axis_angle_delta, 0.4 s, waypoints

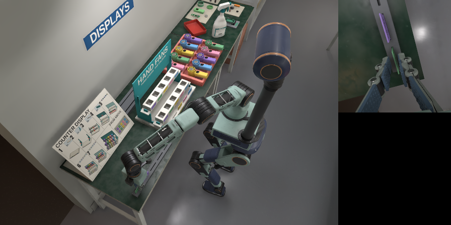R 307 602 61, 1 0 -100, -100 6 -1, 18. Base. Camera -27 914 1266, 27 -52 -81, -89 -46 0

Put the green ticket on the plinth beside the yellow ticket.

position: 0.0 0.0 -0.1; rotation: 0.78 0.62 -0.01 0.1; gripper: 0.0
base: 0.0 0.0 0.0
